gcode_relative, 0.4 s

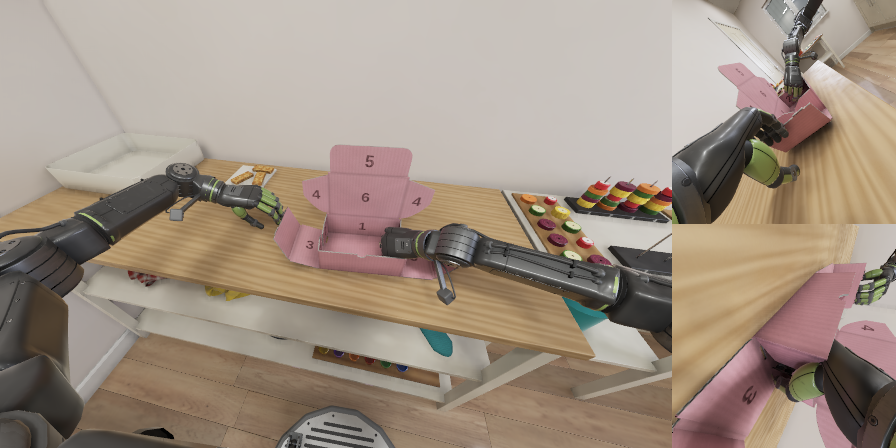R 539 -95 21, 75 -12 -66, -1 98 -20, 0, tips 15 38 123, 22 52 124, 6 50 122, -10 43 56, -22 42 51. L 526 260 78, 13 -45 -89, -2 89 -45, 46, tips 15 -16 124, 21 -77 125, 4 -77 125, -12 -78 122, -28 -80 109. Base. Head 8 43. Camera 101 14 496, 73 10 -68, 14 -99 0

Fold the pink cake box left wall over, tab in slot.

T2 G91 G1 X1.1 Y-57.6 Z-22.5 A-7.9 B-0.5 C-0.1 S46.8
T2 M100 (middle) 0.0 -1.0 0.0
